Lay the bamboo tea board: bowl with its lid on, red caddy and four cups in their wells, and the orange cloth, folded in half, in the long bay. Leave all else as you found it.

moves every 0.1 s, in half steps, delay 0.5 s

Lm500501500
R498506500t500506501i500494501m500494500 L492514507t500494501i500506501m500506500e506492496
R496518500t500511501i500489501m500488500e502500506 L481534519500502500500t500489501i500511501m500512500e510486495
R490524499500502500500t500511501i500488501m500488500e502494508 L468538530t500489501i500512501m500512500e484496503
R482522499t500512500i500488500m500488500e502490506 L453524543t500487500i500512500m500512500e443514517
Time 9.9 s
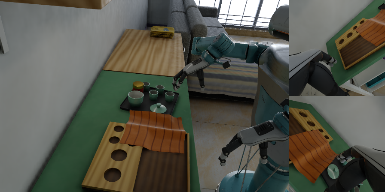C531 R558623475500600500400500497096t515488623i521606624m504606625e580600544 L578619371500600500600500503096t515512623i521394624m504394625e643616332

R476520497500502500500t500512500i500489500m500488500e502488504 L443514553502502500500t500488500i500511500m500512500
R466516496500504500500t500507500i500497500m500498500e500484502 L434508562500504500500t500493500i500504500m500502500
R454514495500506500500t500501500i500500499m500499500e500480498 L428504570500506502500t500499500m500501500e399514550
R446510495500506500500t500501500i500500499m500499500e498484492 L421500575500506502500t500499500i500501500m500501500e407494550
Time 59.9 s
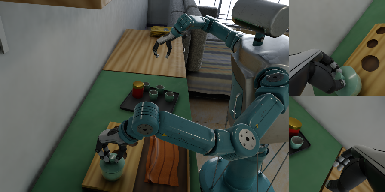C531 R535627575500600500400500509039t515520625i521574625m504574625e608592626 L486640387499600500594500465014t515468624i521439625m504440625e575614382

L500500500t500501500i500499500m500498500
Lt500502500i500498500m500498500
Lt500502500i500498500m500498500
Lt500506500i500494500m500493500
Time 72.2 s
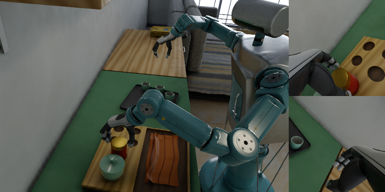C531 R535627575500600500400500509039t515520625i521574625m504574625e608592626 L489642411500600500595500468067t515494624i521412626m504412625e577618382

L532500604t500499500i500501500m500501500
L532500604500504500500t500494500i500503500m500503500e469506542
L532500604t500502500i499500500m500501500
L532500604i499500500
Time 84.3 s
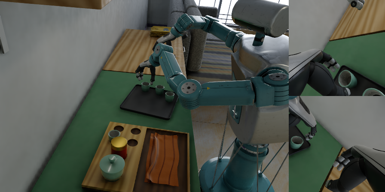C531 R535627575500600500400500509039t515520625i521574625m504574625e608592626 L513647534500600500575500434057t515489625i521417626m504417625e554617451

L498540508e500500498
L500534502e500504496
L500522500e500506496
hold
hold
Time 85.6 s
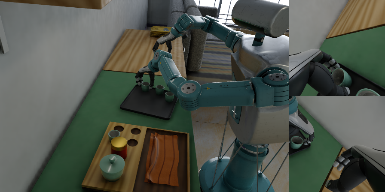C531 R535627575500600500400500509039t515520625i521574625m504574625e608592626 L512656536500600500575500434051t515486625i521420626m504420625e554618451

Lt499500500i500502500m500505500
Lm500505500
Lt500494499i499506499m500501500
Lt501484497i499511498m500502499
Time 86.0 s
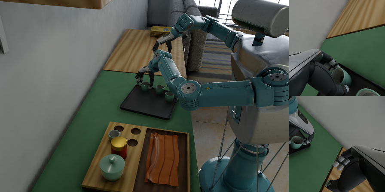C531 R535627575500600500400500509039t515520625i521574625m504574625e608592626 L512656536500600500575500434041t516482625i521426626m504426625e554618451

Lt502480496i499513497m500503498
Lm500504498
Lt502481496i500514496m500506498
Lt502481496
Lt502480496
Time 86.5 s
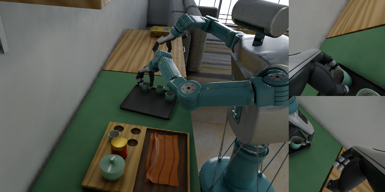C531 R535627575500600500400500509039t515520625i521574625m504574625e608592626 L512655536500600500575500434038t515483625i521428626m504430626e554618451

hold
hold
L498474494
L495448484
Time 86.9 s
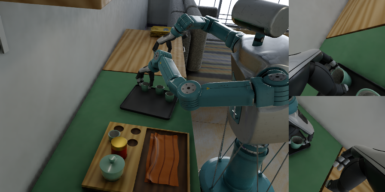C531 R535627575500600500400500509039t515520625i521574625m504574625e608592626 L512656536500600500575500434036t515481624i521429626m504430625e554618451

L487438457
L480446433
L473464414t502478495i499514496
L470484404500498500500t502476494i499516496m501507498
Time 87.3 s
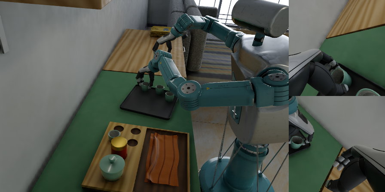C531 R535627575500600500400500509039t515520625i521574625m504574625e608592626 L512656536500600500575500434036t515481624i522430625m504431625e554618451

L470496400t502475494i499517496
L470500400e507500420
L470500400
L470500400500498498500i498517495
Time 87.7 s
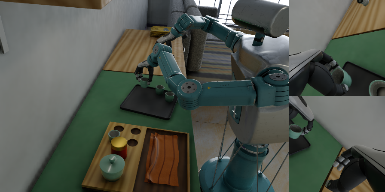C531 R535627575500600500400500509039t515520625i521574625m504574625e608592626 L510644527500600500575500434035t515481624i522430625m504430625e551614444

L470502400
L468500400498498500500
L468498400
L470500400500498500500
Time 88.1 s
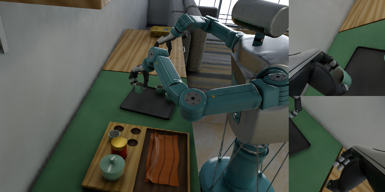C531 R535627575500600500400500509039t515520625i521574625m504574625e609592626 L503642506499600500576501435035t515481624i522430626m504430625e552614427

L470502400t503474494e521492449
L470502402
L470506404498498500500
L472516408
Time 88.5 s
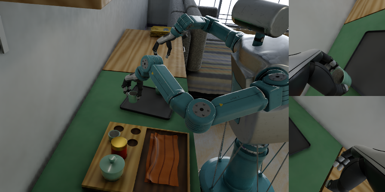C531 R535627575500600500400500509039t515520625i521574625m504574625e609592626 L496642484500600500577500436035t515481624i522430626m504431625e555615412

L478526431
L488532459
L495524482
hold
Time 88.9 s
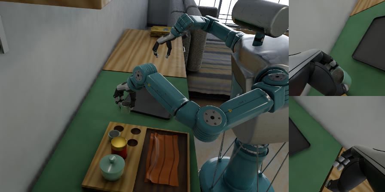C531 R535627575500600500400500509039t515520625i521574625m504574625e609592626 L490642462500600501577501437035t515480624i521430626m504430625e560614401

hold
hold
L498506500
L498514500
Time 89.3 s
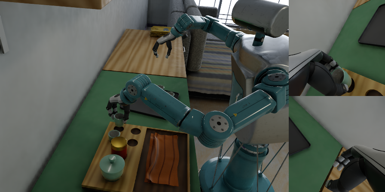C531 R535627575500600500400500509039t515520625i521574625m504574625e609592626 L485647447500600500578500437035t516480625i521430626m504430625e563615396

L498518502
L500516502
L500516500
L500514498
L500510500502500500500
